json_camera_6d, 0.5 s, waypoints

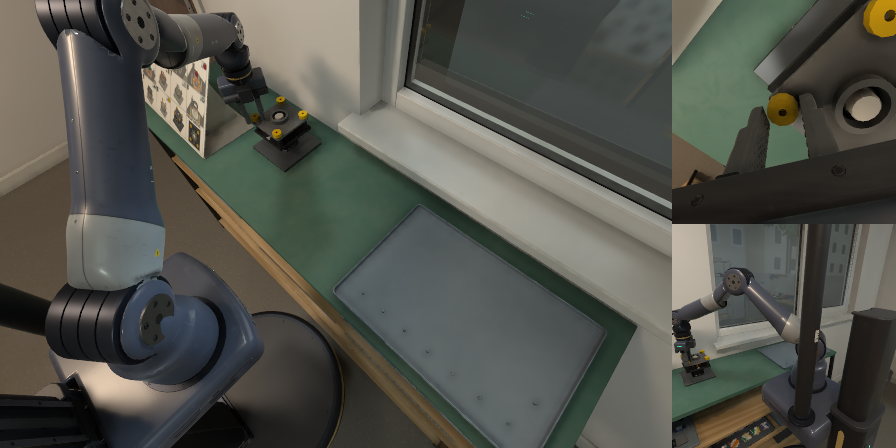R -222 -293 858, 7 51 85, 95 -29 9, 30. Base. Camera 691, -7 -51 -86
{"arm": {"position": [-0.222, -0.293, 0.858], "rotation": [-0.296, -0.806, 0.512, 0.952, -0.291, 0.092], "gripper": 0.030}, "base": [0.000, 0.000, 0.000]}

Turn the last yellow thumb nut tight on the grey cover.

{"arm": {"position": [-0.220, -0.296, 0.859], "rotation": [-0.991, -0.057, 0.122, 0.111, -0.856, 0.505], "gripper": 0.030}, "base": [0.000, 0.000, 0.000]}
